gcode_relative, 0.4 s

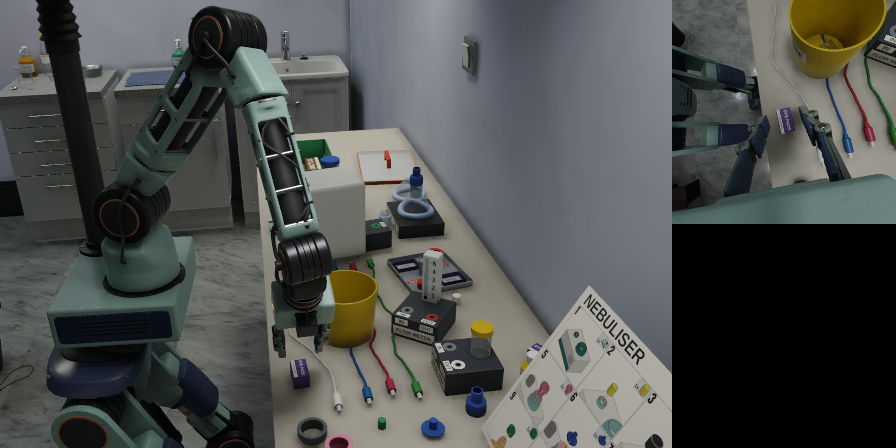R 315 -121 86, -5 47 -88, 99 12 0, 54. Base. Camera 321 -1101 793, 6 90 -43, 100 -8 -2

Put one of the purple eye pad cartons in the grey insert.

G91 G1 X-0.2 Y-2.6 Z-3.8 A-0.2 B0.0 C-0.2 S54.1
